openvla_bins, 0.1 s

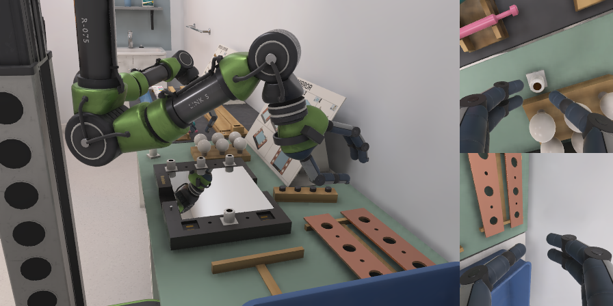R 207 22 662, 79 49 37, 54 -84 -1, 27, tips 0 -23 145, 12 22 147, -12 22 146. L -106 -90 1378, -2 93 37, 99 8 -14, 33, tips 0 26 145, 12 -25 147, -12 -25 147. Base. Camera 505, 3 -93 -37

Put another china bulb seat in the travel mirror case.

128 128 128 128 128 128 55 128 128 128 128 128 128 128 128 128 129 135 130 128 126 127 67 128 128 128 128 128 128 128 128 128 128 128 128
